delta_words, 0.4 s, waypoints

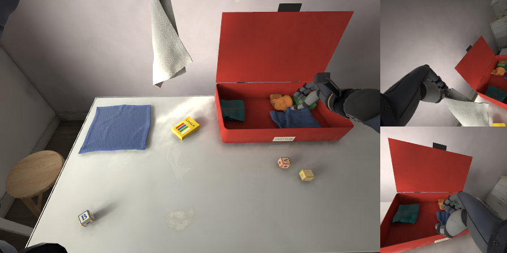R 357 411 456, -31 87 39, 49 -21 85, 41, tips 15 19 124, 21 75 125, 4 75 125, -13 75 122, -27 77 109. L -72 108 543, 26 91 32, -48 41 -78, 0, tips 13 -37 125, 17 -50 125, 4 -50 127, -13 -47 122, -28 -49 110. Base. Head 8 50. Camera 671, 0 77 64, 100 0 0

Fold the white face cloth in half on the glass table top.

R left 64 up 2 near 5 tipaway 5 tipleft 13 open 1t500500500i500500500m500500500r500500500l500500500 L right 2 down 16 near 11 tipnear 6 cw 1 tipright 6t505473489i502515494m501510495r500499500l500499500 B500500500
